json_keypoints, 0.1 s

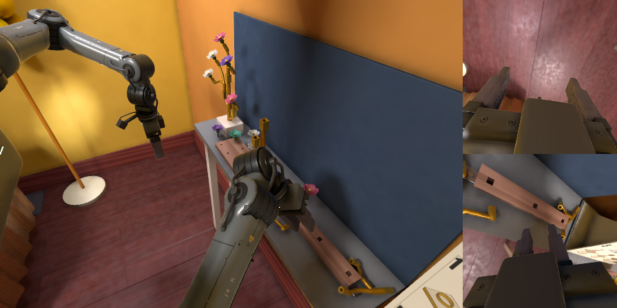R 592 -146 115, 48 -31 -82, 51 -67 55, 28. L 350 382 69, 0 0 -100, 0 -100 0, 94. Base. Camera 304 -388 616, 32 70 -64, 90 -43 -3
{"right": {"points": [534.2, -109.5, 214.0, 579.9, -130.0, 102.3, 604.3, -162.2, 128.6]}, "left": {"points": [350.4, 381.7, 189.5, 350.4, 324.6, 69.5, 350.3, 438.6, 69.4]}, "base": [0.0, 0.0, 0.000]}

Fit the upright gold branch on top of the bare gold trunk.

{"right": {"points": [537.8, -121.4, 210.6, 586.1, -148.5, 101.5, 613.9, -174.7, 130.9]}, "left": {"points": [350.2, 381.5, 189.3, 350.2, 324.4, 69.3, 350.2, 438.4, 69.2]}}
